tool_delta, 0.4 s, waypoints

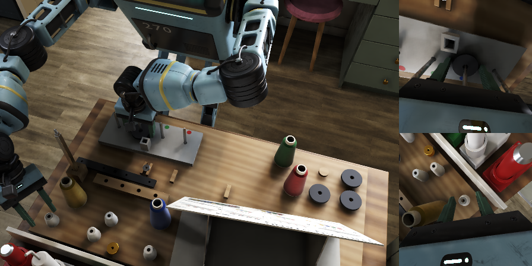R -400 889 382, 34 86 -37, -74 0 -67, 48. L -180 923 670, -1 100 1, -96 -1 28, 67. Base. Camera 966, 0 81 58, 100 0 0

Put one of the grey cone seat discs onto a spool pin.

R500500500500500500500 L500500497500500500506 B500500500
